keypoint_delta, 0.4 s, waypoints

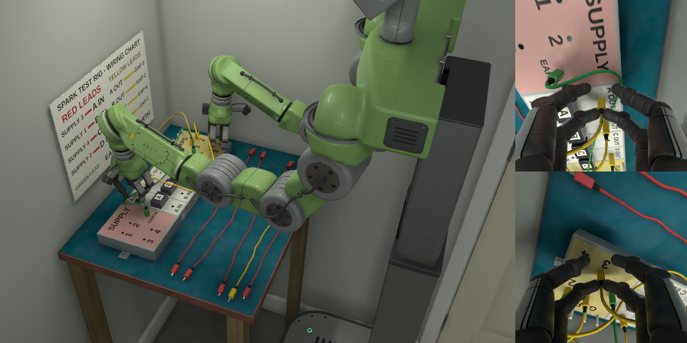R -109 1021 1361, -12 99 -1, 12 1 -99, 26, tips 18 -21 147, 18 21 147, -18 9 141, -18 -9 141. L -318 1021 1122, 4 99 10, -86 -2 51, 26, tips 18 21 146, 18 -21 147, -18 -8 141, -18 10 141. Base. Camera 1092, 1 64 77, 100 -2 0

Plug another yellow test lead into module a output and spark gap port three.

R498508499507502503509501494t500500500i500500500m500487495r500513495 L497509502507501493499499497t500500500i500500500m500513494r500486495 B500500500
